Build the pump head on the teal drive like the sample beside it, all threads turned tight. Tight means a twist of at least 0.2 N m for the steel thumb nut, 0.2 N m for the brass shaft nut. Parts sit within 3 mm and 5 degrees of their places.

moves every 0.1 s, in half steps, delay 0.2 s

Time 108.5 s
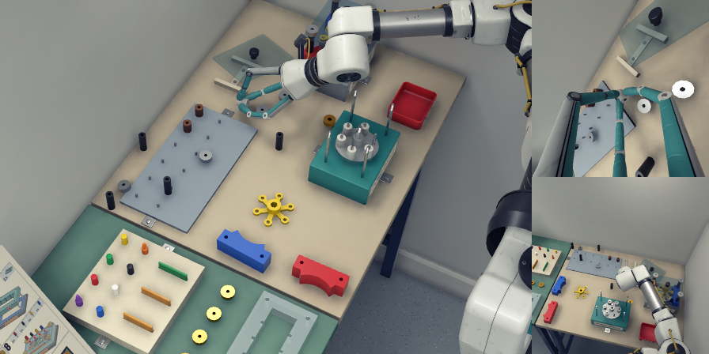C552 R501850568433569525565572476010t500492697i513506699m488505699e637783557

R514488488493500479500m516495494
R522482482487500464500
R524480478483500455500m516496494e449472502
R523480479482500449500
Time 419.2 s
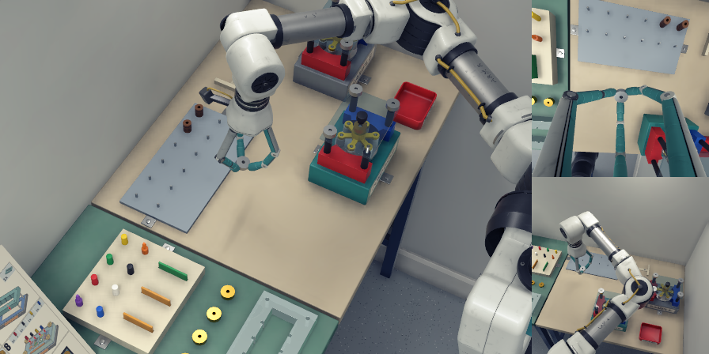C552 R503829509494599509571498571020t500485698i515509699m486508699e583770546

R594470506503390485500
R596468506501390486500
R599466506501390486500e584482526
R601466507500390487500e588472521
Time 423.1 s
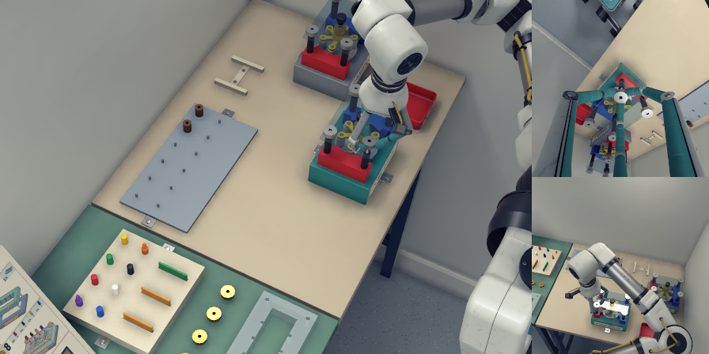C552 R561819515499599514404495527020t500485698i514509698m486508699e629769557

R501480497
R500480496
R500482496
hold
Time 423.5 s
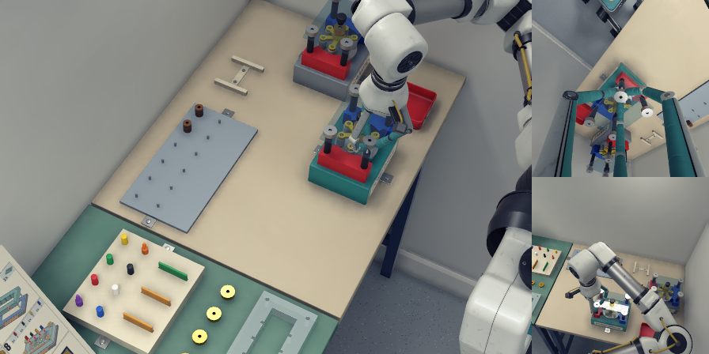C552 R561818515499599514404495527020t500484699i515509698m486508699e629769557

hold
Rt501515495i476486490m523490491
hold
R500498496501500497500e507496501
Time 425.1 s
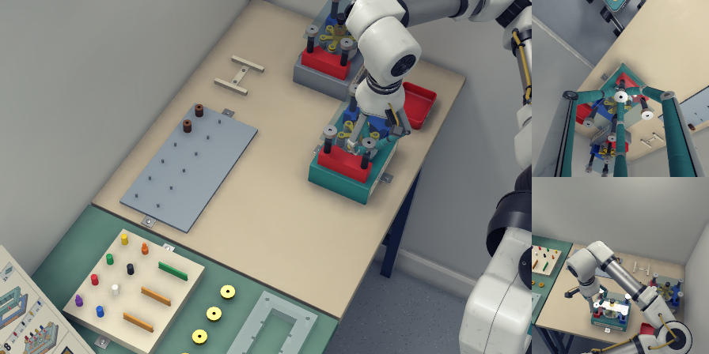C552 R561820515502599515403498526020t500484699i515508698m486508699e627766557

R504506498500406500500
R504506498500402500500
R502502499500428500500
R501500497500466500500
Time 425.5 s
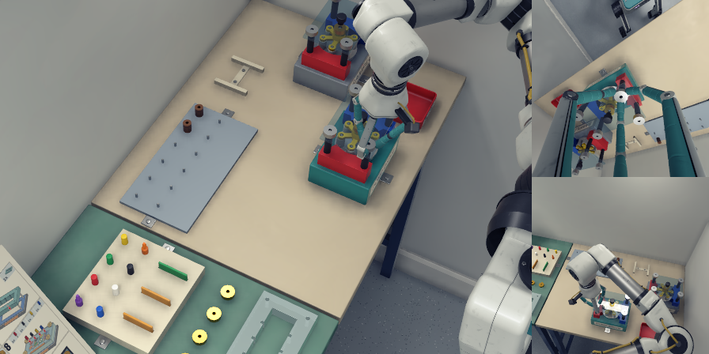C552 R561821515497599515401498490020t500484699i515508698m486509699e630767557

R499498498500530500500e497494499
R496498497500588500500t501514495i475484488m523492491
R495498496500626500500t501514496i476484489
R495500496500644500500t501514495i475487489e463486499
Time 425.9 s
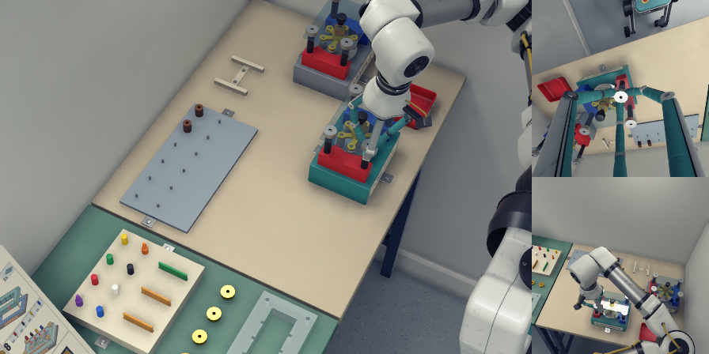C552 R561821515495599514402498478020t500485698i515509698m486508699e633769557

R496500497500648500500t501512496i478490491m517492493
R497498499498650501500t501510497i481492493m515493495
R497498499497652504500t501513496i478490491m517491493
R498498501495652507500t501514495i476489490m519490492e523504501
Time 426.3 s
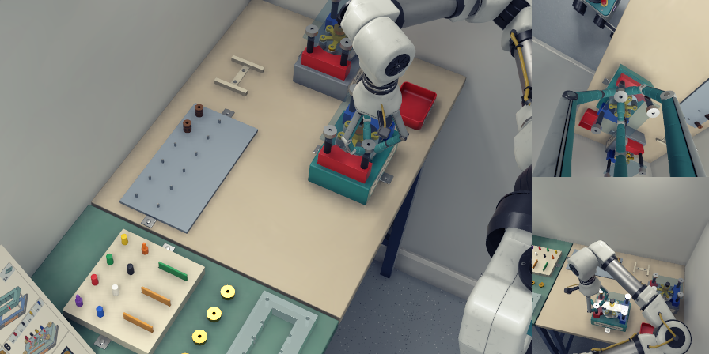C552 R561821515506599513416499554020t500484699i516507698m487509698e626766557

R501498502496652509500t501514496
R501498502497650511500t501515495i475489489m520490492
R500498500499650512500t501516495i474488489m521490492
R502498499504652512500t501516495m521489492e547502500
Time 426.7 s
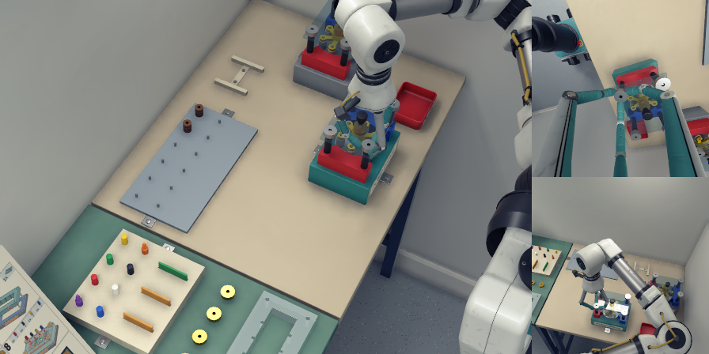C552 R561821515509600503484499599020t500484699i516508698m487508698e628766557

R502498499506652511500t501516495i474488489
R502498499507652510500
R502498499506650508500e529496496
R502498499506650506500
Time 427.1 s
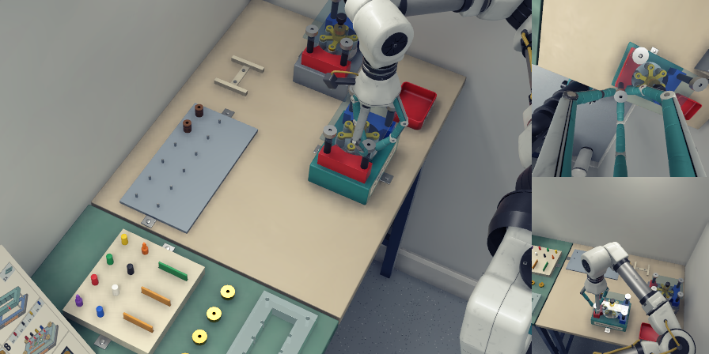C552 R561821514503600498564499577020t500484699i515508698m487508698e633767557

R502498499504652503500
R502498499503652501500e514490497
R502498499502652499500t501516495i473488489m520490492
R502498499502650499500t501516495
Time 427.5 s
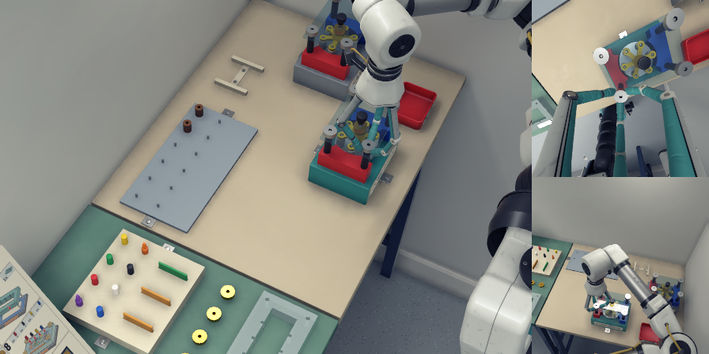C552 R560821514500600499599500514020t500484699i515508698m487508698e637766556

R502498499502650499500t501516495
R502498499502650499500t501516495i474487488
R503498496502652499500t501515495e508492498
R503498496502652499500t501515495
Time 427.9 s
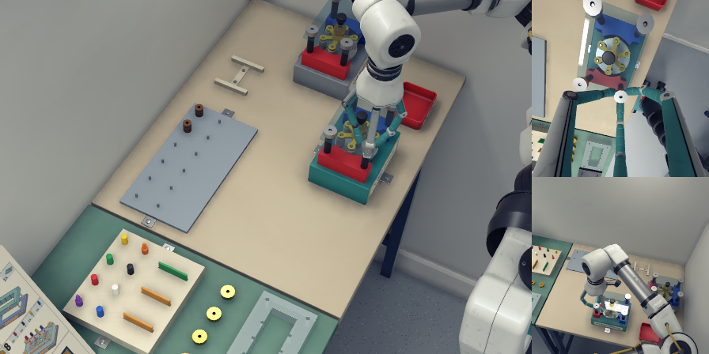C552 R560821515500600499569500428019t500484699i515508699m486508698e637765556

R503498496502652499500t501515495
R503498496500650500500t501515495
R503498496500650500500t501515495e510490497
R503498496500644500500t501515495
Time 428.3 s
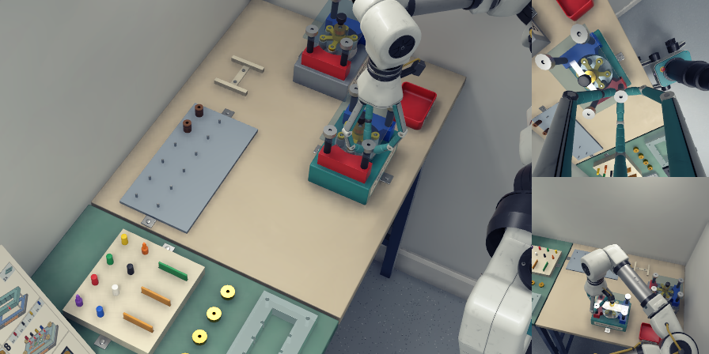C552 R560821515500600500502500400019t500484699i515508699m486508698e638763556

R502498495500604500500t501515495
R500498496500560500500t501515495
Rt501515495i473486488m520490493
Rt501515495i474487488
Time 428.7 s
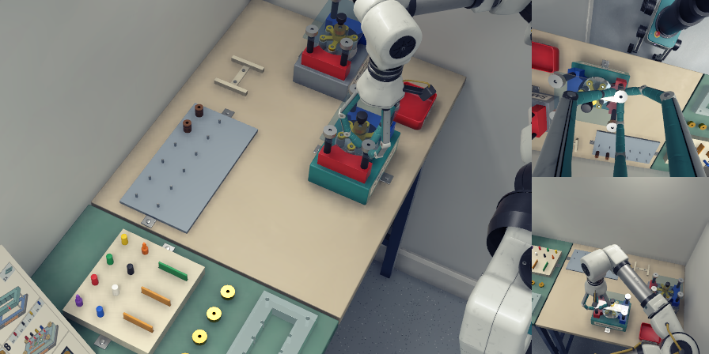C552 R560821515499600501428500431019t500484699i515508699m486508698e638761555

Rt501515495
Rt501515495
R500498496499496498500t501508498i486493495m510495497
R500498496499490498500t500501500i499500500m500500501
R500498496499464498500t500499500i501500500m499500500
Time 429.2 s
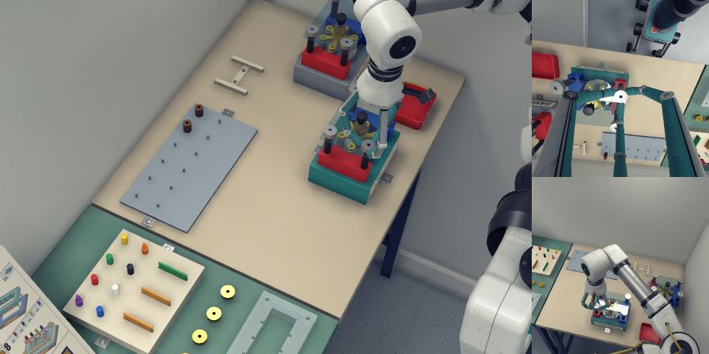C552 R560821515499600501424500435020t500484699i515508699m486508698e638761555

R501498497500424500500t500499500i501501500m499501500
R501498497500390500500t500498499i502501499m499502499
R501498497500368500500t500498500i502501500m499502500e504510500
R501496497500360500500t500495500i505502500m496503500
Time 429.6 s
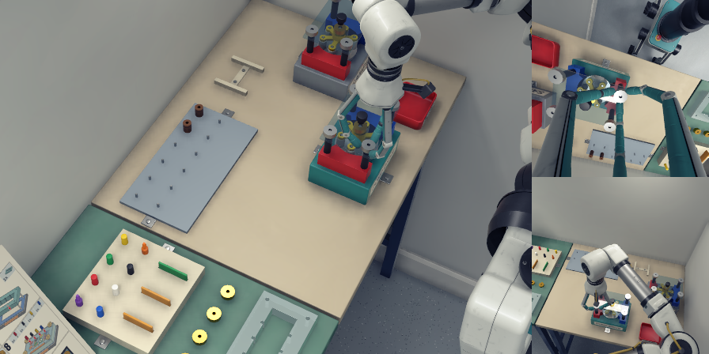C552 R560821515500600500442500418024t500482699i517510699m483508699e637762555

R501496497500356500500t500495501i504502501m496503501
R501496497500356500500
R503498496500356500500e507508501
R501498497500356500500t500499500m499500500
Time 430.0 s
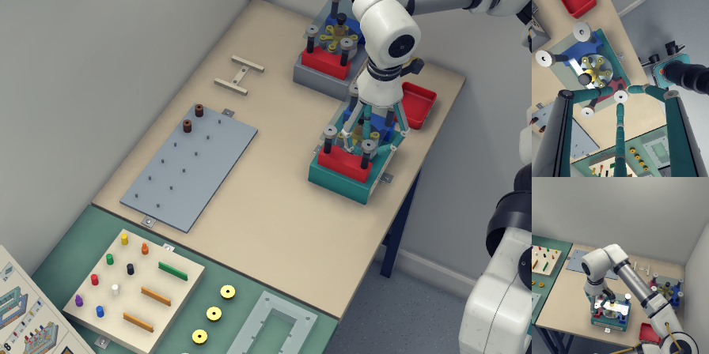C552 R560821515500600500516500401034t500476699i521512699m480512699e637763556

R500498496501356502500
R500498496501356502500
R501498497501356502500
R501498497502356499500e503508501
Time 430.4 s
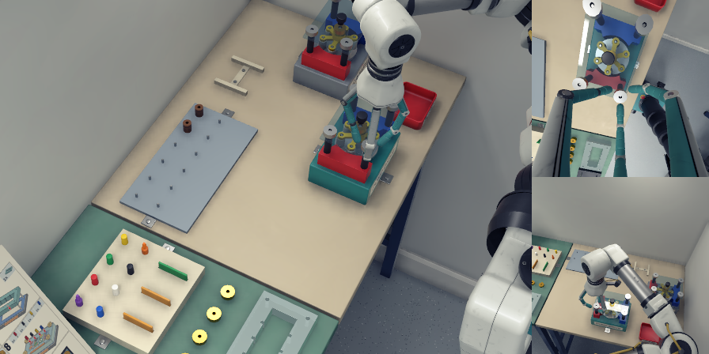C552 R560821515500600500582500443036t500475699i522512700m479512699e637764556

R501498497502356499500
R501496497502356499500
R501496497500356500500
R501498497500356500500e509508500
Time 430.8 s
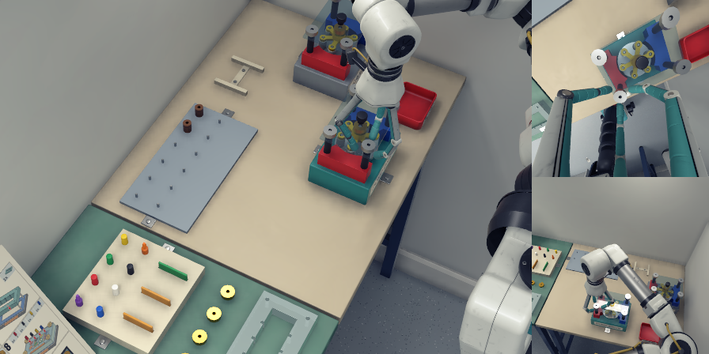C552 R560821515500600500598500520036t500475699i522512700m479512699e636766556

R501498497500356500500
R500498496500356500500
R500496496500356500500
R501496497500356500500e505510502
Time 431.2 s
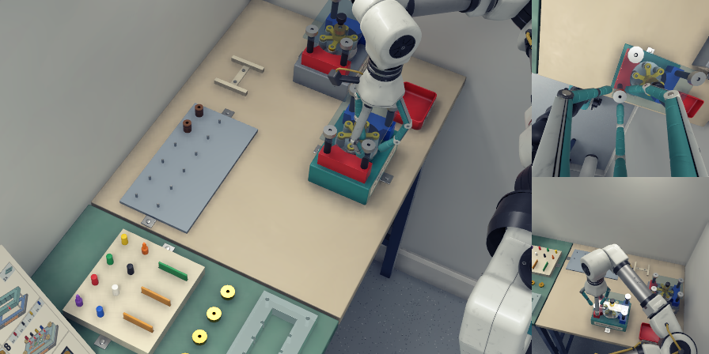C552 R560821515500600500553500585036t500475699i522512700m479512699e636767556

R501498497500356500500
R501498497500356500500
R501498497500356500500e503506501
R501498497502380499500
